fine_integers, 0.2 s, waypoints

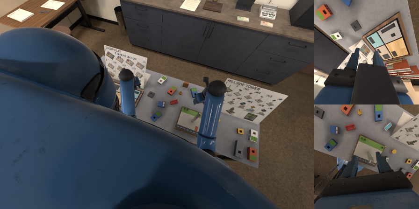R 487 -10 330, 19 8 -98, 73 -68 9, 54. L 365 422 264, 27 14 -95, -81 57 -14, 43. Base. Head 35 66. Camera 79 33 974, 33 23 -91, 57 -82 0
48663,-984,32978,28589,12565,3298,5400,36517,42241,26378,-13250,25076,-54,4279,0,0,0,6059,11515

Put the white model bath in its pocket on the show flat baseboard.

47828,-6335,33232,28760,10646,4158,5400,39972,39930,29614,-11636,24919,-112,4183,-1,5,1,6059,11515
